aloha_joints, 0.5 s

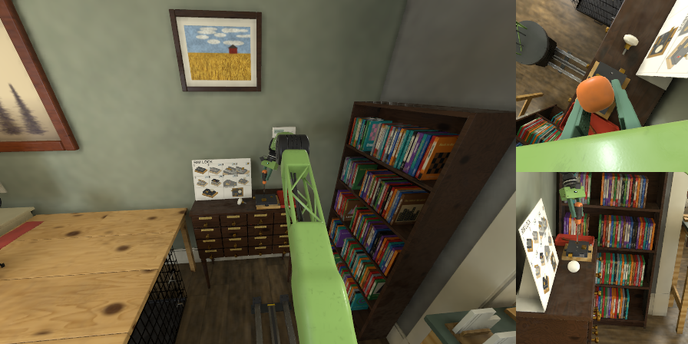R joints 16 55 55 20 89 -140, 1014 -178 195, -20 41 -89, 87 49 3, 32. Torso joints 632. Camera 28 168 744, 86 -26 -43, -29 -96 0
[0.271, 0.963, 0.964, 0.352, 1.548, -2.435, 0.31, 0.632]

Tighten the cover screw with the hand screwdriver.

[0.272, 0.970, 0.970, 0.351, 1.535, -2.441, 0.00, 0.632]
